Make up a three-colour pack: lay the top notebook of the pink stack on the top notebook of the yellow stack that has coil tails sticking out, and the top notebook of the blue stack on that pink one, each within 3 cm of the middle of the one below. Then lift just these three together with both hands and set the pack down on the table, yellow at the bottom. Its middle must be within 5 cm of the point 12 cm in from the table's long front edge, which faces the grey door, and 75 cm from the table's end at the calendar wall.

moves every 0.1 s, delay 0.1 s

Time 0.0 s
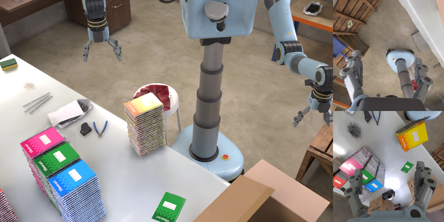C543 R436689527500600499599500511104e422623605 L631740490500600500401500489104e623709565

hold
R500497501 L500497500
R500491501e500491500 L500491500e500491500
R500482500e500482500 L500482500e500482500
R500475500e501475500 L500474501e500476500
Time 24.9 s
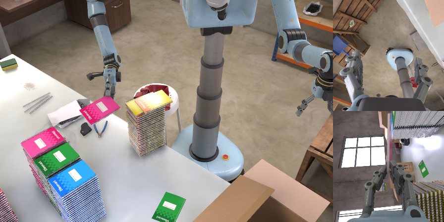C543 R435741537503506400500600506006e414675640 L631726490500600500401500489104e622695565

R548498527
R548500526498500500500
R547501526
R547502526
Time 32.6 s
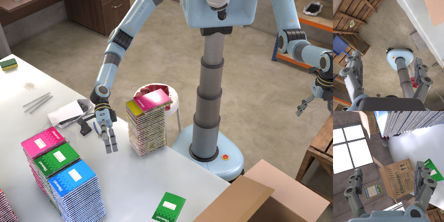C543 R439749470522535409506593537104e442714601 L631726490500600500401500489104e622695565

R472514484518508504500
R473511487518509505500
R476509490517509505500
R478506492517510505500
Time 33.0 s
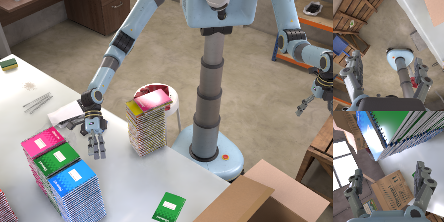C543 R427754463509556418506582557104e446710587 L631726490500600500401500489104e622695565

R479502494516509506500
R483501495514508506500
R487501497511507505500
R494502499
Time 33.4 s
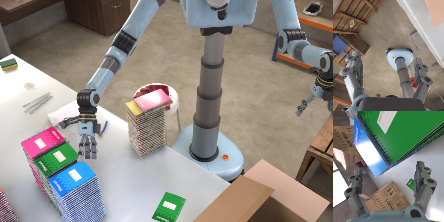C543 R418755460495572431508569572104e449704575 L631726490500600500401500489104e622695565

R499501501503501501500
hold
hold
R499504497499501500500
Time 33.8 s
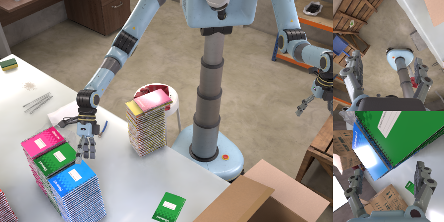C543 R417755460492575434509566574104e450702572 L631726490500600500401500489104e622695565

R498508495
R498511494
R497512494500501501500
R499509496
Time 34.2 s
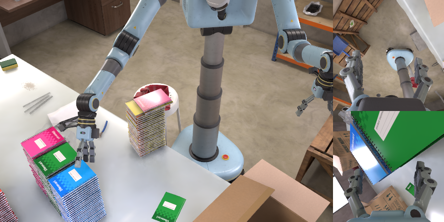C543 R416759458492574433509567574104e452700568 L631726490500600500401500489104e623695565

R500505499
hold
hold
hold
hold
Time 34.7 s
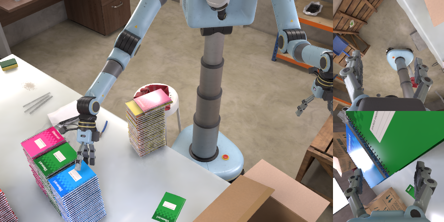C543 R416761458491574434509567574104e454697565 L631726490500600500401500489104e622695565

R500501501
R500503501
R500504500
R500504500
R500504500
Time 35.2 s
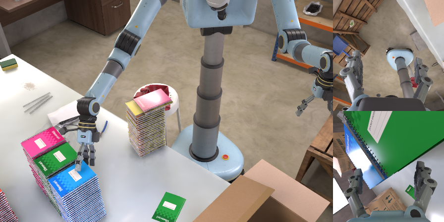C543 R416763458491574433510567573104e455696564 L631726490500600500401500489104e622695565

R500504501
R501504501
R501505501
R500504500
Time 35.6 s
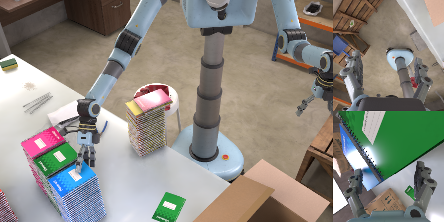C543 R416765458491574434510567574104e455695563 L631726490500600500401500489104e622695565

R500499500
hold
hold
hold
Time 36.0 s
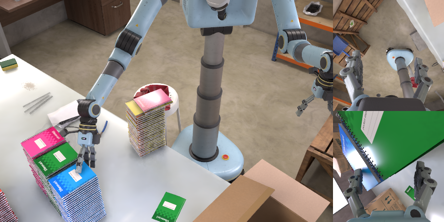C543 R416765457491574433510567573104e456694562 L631726490500600500401500489104e623695565

R500499501
hold
hold
R501501501
hold
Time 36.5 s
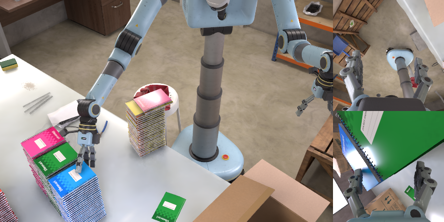C543 R416765458491574433510567573104e456695562 L631726490500600500401500489104e622695565

R504502503
R507501506
R511502510
R513501512
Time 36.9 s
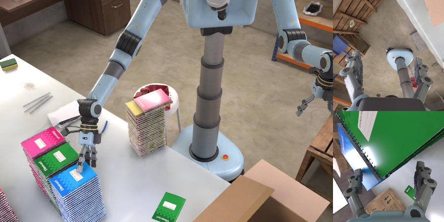C543 R418765458491574433510567573104e455699566 L631726490500600500401500489104e623695565

R514501513
R513500511
R510501509
R507501506
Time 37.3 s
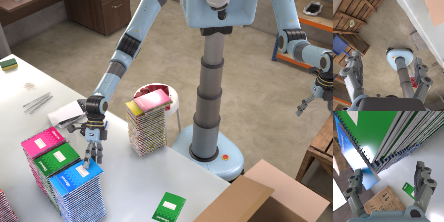C543 R423765463490574433509567573104e454707575 L631726490500600500401500489104e623695565

R503500504
hold
hold
hold
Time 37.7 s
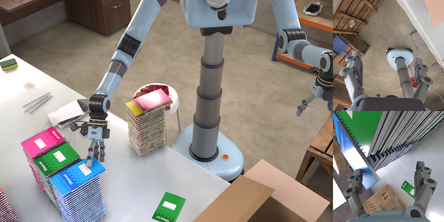C543 R424765465491574433509567573104e453709578 L631726490500600500401500489104e623695565

R501497501499500500500
R501494502498499500500
R500491503494498500500
R499490503489496500491
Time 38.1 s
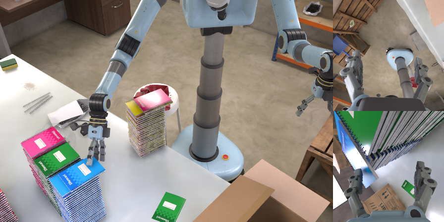C543 R425764465491573432509569572104e452710579 L631726490500600500401500489104e622695565

R498491505485495501500
R498492505483494501484
R498492505482494501500
R498492504482495501487
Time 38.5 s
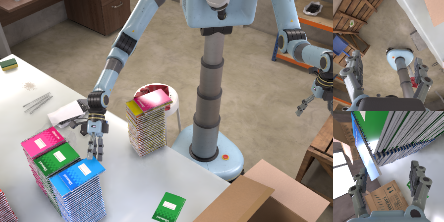C543 R424760467496556417503583556086e448712588 L631726490500600500401500489104e623695565

R498493503484496501500
R499494501486496500500
R500496500487497500488
R500496500488497500500
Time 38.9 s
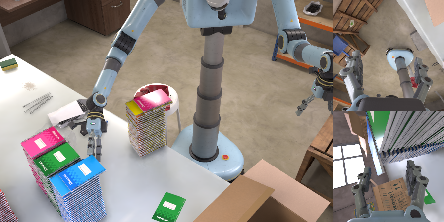C543 R424758467502537407500593537074e446714593 L631726490500600500401500489104e623695565

R500496500488497500500
R501494499487497500489
R501495498486497500500
R501495497488498500481
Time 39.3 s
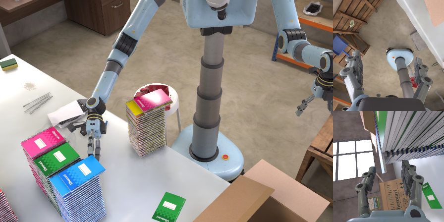C543 R424756467506519402500598519054e448714592 L631726490500600500401500489104e622695565

R500496496493499500500
R501498497
hold
hold
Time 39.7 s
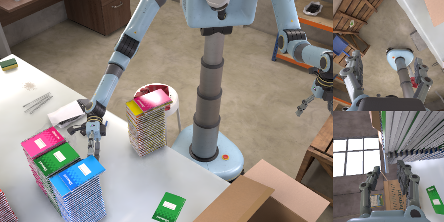C543 R424755466507511401499599511039e451714587 L631726490500600500401500489104e622695565

R500499500
R500499500500500500461
hold
hold
hold
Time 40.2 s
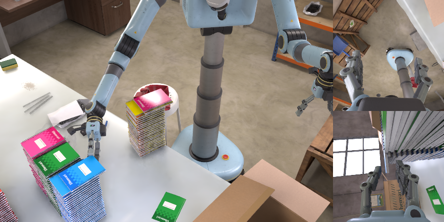C543 R424755466507511401499599511029e451714587 L631726490500600500401500489104e622695565

hold
hold
hold
hold
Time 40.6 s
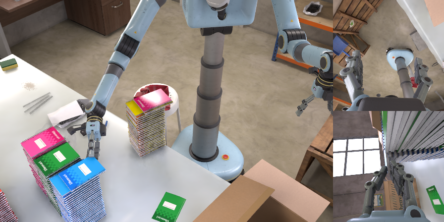C543 R424755466507511401499599511006e451714587 L631726490500600500401500489104e623695565

R500498501 L500498500
R500492501e500491499 L500491500e500492500
R500483500e501481497 L500482501e500483500
R500475500e500476498 L500475501e500477500
R500474501e499478502 L500476501e500477500
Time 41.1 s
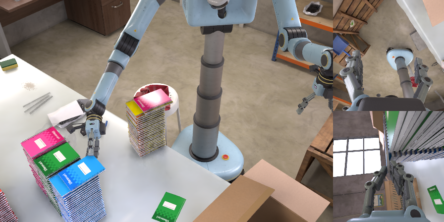C543 R423752466507511401500599511006e450710587 L631722490500600500401500489104e623691565

R500476501e499479501 L500477500e500478500
R500482501e502479497 L500482500e500481501
R501491500e502487496
R501497500
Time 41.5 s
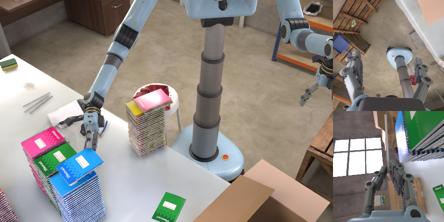C543 R423742466507511401499599511006e450701587 L631713490500600500401500489104e622682565

hold
hold
L500498501
R500499502
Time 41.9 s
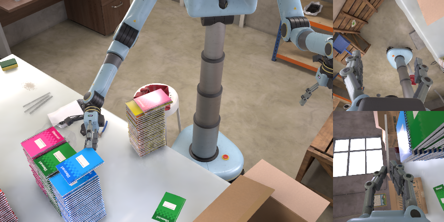C543 R424742466507511401500599511006e451700587 L631713490500600500401500489104e622681565

R503498506499500500500
R507498513
R514497525499500500500
R521496536498501500500
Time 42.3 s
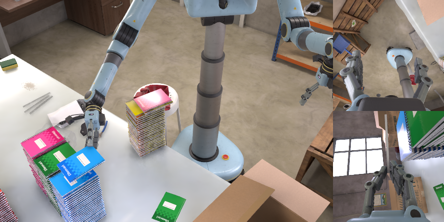C543 R425742468507510401500599510006e450702591 L631713490500600500401500489104e623681565

R526495544
R529495547498500500500
R530496547
R529496547497500500500
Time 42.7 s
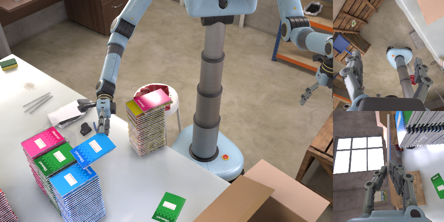C543 R435740485506509401500600509006e444705615 L631713490500600500401500489104e623681565

R528495547
R528494547
R529494547498500501500
R529495547497501501500
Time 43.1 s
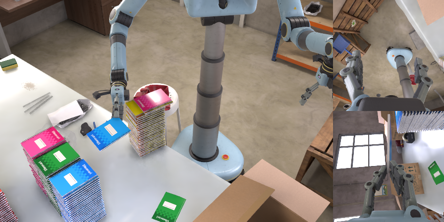C543 R447739504505508400500600508006e441703634 L631713490500600500401500489104e623681565

R528497546
R528499546498500500500
R528501546
R528502546498500500500
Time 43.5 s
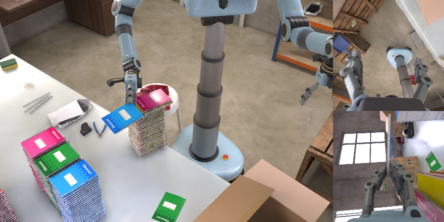C543 R459739524504506400500600506006e443700651 L631713490500600500401500489104e623681565

R528502546
R528502547
R528502546
R528503546499500501500
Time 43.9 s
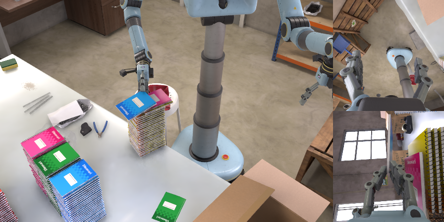C543 R470740543504505400500600505006e452697668 L631713490500600500401500489104e622681565

R527504544
R525503542498500500500
R519503532
R513502521
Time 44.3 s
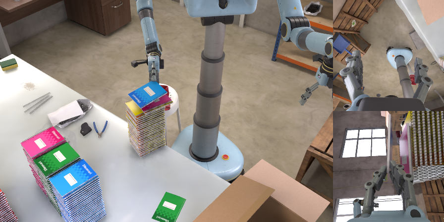C543 R481741562503504400500600504006e467693683 L631713490500600500401500489104e622681565

R506501510
R502501503
hold
hold
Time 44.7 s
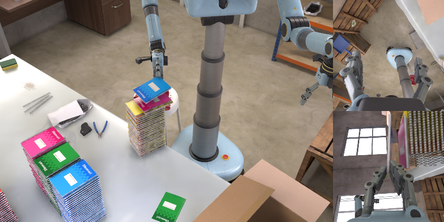C543 R485741568503503400500600503006e472691687 L631713490500600500401500489104e622681565

R500504500
R500510500500501500500
R500517500
R500521500501500500500
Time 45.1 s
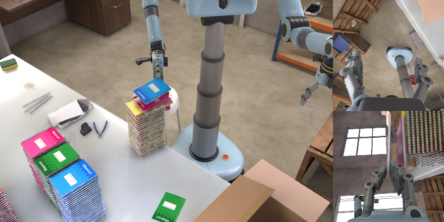C543 R485744568503503400500600503006e473692686 L631713490500600500401500489104e622681565

R500519500501500500500
R500515500
R500510501
R500505501501500500530
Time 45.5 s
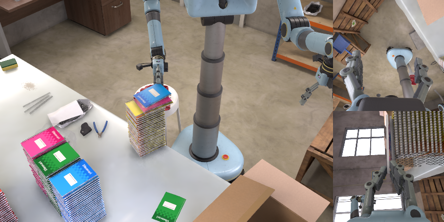C543 R485751568502503400500600503006e475696684 L631713490500600500401500489104e622681565

R500502500
hold
R500500500
hold
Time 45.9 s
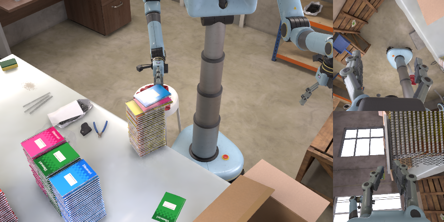C543 R485753567502504400500600504030e476697683 L631713490500600500401500489104e622681565

hold
R500500502
R500501507
R500501513
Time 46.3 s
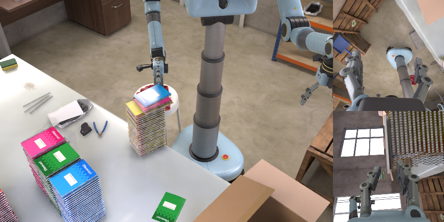C543 R485753568502504400500600504036e476696683 L631713490500600500401500489104e622681565

R500500518
R500499519500500500473
R500497514
R500495506500500500466
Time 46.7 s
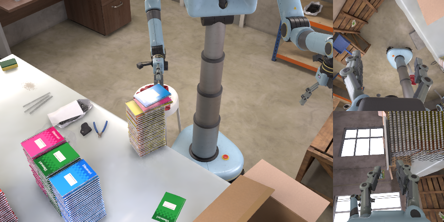C543 R485753574502504400500600504034e476693687 L631713490500600500401500489104e622681565

R500494501
R500494500
hold
hold
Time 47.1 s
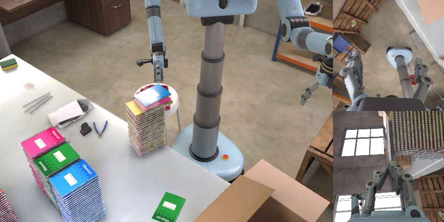C543 R485751576502504400500600504000e476691688 L631713490500600500401500489104e622681565

R500499500
hold
R500499499
R500499491499500500500
R501499482
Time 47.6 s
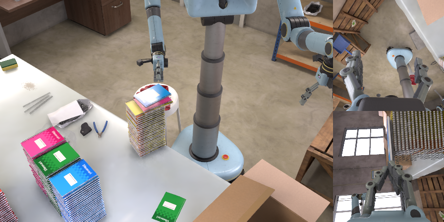C543 R485750575502504400500600504000e476691688 L631713490500600500401500489104e622681565

R501499478499500500500
R501499479
R501499484
R501499489
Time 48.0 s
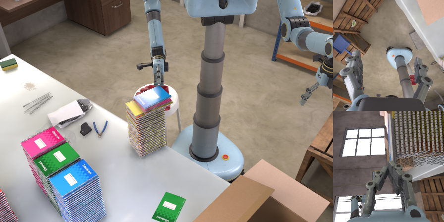C543 R485750567502503400500600503000e476695684 L631713490500600500401500489104e622681565

hold
hold
hold
R500500500
R502500501500500500510 L496503500500501502500
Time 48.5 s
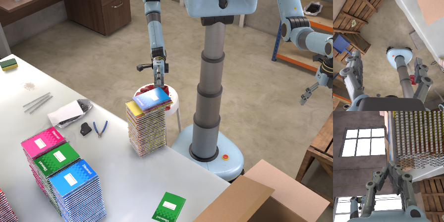C543 R485750565502503400500600503000e476697683 L631713490500600500401500489104e622681565

R506501504500500500508 L488510500499502506500
R511502507500501500520 L479517501499503511500
R515503510501501500500 L472522502499504515500
R516503506501501500526 L468524504499505517494
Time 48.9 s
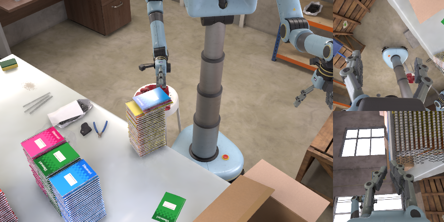C543 R488751567501503400500600503011e479697684 L624718490489599499401489492104e622683566

R514504498501501500500 L467524507500505518500
R510505489501501500516 L466522510501505518500
R507506483501501500500 L466520511502505518500
R505504480501501500510 L467519513503505518494
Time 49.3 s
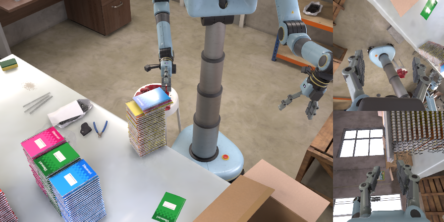C543 R494753565499505400500600505044e487698684 L611727493465594501406465499098e622688569

R502503481 L467518515503506518500
R499502483 L468517517503506518493
R497501485 L468516519504505518500
R496500486500500500496 L469514519504505518492
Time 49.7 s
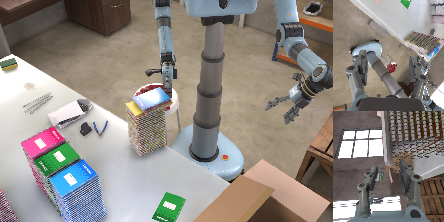C543 R494754557499505400500600505049e489703679 L597735499443582508418443504086e621692573

R496499486 L469513520504505518500
R496500488500500500497 L472512518504505516496
R497500490 L478509515503504512500
R498500494 L486505510502502508500
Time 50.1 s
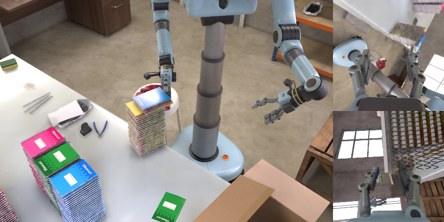C543 R493754551499505400500600505044e486706675 L584740506426565517434425505077e620695575

hold
hold
hold
R500500500500500500460
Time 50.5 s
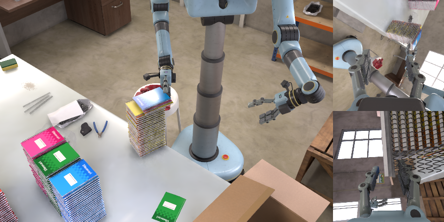C543 R492754550499505400500600505044e486707674 L582741508423561518438421505077e619696576

R500500500500500500460
R500499501500500500460
R500499501
hold
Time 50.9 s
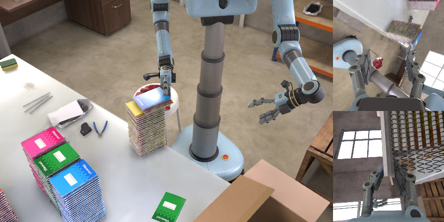C543 R492754551499505400500600505017e486706674 L582741508423562518438422505077e619696576

hold
hold
hold
hold
R500500500
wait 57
R504499498500504500500 L492503506501501504496
R509499496500507500500 L483506513502502509489
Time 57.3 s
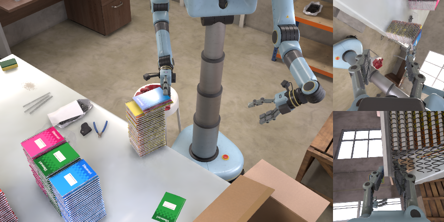C543 R492754550499505400500600505016e486706674 L582741508423562518438422505077e619696576

R513499494500509500500 L475509519502503513500
R512500494500509500500 L470510522502503516493
R509500496500507500500 L466511525503503518500
R505499497500504500500 L463512527503502518500
